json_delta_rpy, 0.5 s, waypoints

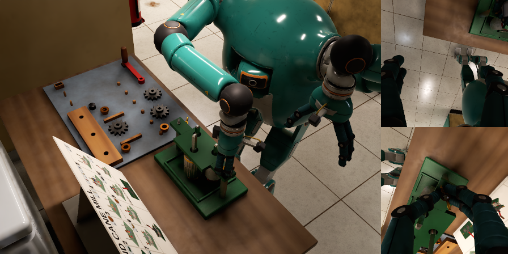R 440 180 164, 0 1 -100, 92 40 0, 9, tips 0 -15 145, 12 8 146, -12 14 147. L 324 333 305, 0 0 -100, 0 -100 0, 126, tips 0 75 145, 12 -74 147, -12 -74 147. Base. Camera 926 521 928, -49 -48 -73, -72 70 2

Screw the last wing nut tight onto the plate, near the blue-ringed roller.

{"right": {"position": {"x": -14.0, "y": -14.3, "z": 50.0}, "rotation": {"roll": 0.0, "pitch": 0.0, "yaw": 6.3}, "grip": 0.24, "thumb": {"thumb_x": 0.0, "thumb_y": -9.1, "thumb_z": 0.1}, "index": {"index_x": 0.0, "index_y": 15.6, "index_z": 0.5}, "middle": {"middle_x": 0.0, "middle_y": 9.4, "middle_z": -0.9}}, "left": {"position": {"x": 0.3, "y": -0.3, "z": 0.1}, "rotation": {"roll": 0.0, "pitch": -0.1, "yaw": -0.1}}, "base": {"forward": 0.3, "left": -0.3, "turn_left": 0.0}}
